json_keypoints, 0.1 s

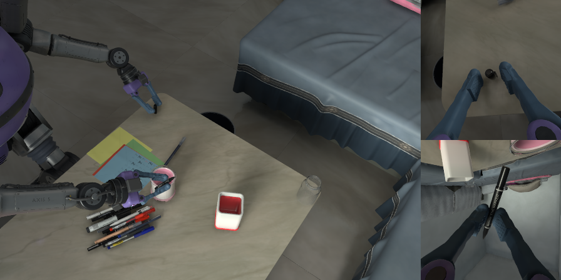R 545 198 185, 44 84 -33, -77 54 35, 9. L 253 499 33, 70 6 -71, 9 -100 0, 27. Camera 945 -284 1194, -30 53 -79, 81 58 8
{"right": {"points": [492.2, 97.8, 224.2, 555.6, 190.6, 179.9, 533.8, 206.0, 190.0]}, "left": {"points": [168.8, 492.3, 118.1, 255.5, 475.9, 33.4, 251.3, 523.0, 33.2]}}

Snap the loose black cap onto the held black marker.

{"right": {"points": [492.2, 97.9, 224.1, 552.4, 193.0, 181.4, 537.1, 203.8, 188.4]}, "left": {"points": [170.7, 492.7, 115.8, 257.2, 476.4, 30.9, 253.0, 523.5, 30.7]}}
